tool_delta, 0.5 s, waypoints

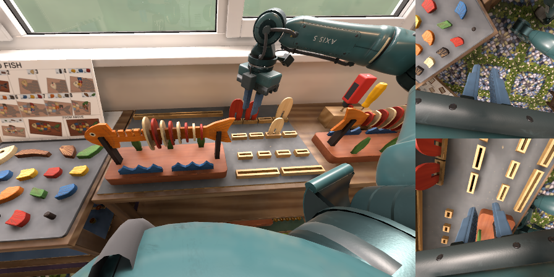R 135 269 408, -1 100 0, 56 0 -83, 26. L -411 183 80, -1 100 0, 73 1 -68, 17. Base. Head -24 45. Camera 1173, 0 71 71, 100 0 0

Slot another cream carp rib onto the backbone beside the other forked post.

R655547553499500561500 L500500500 B500500500 E500500
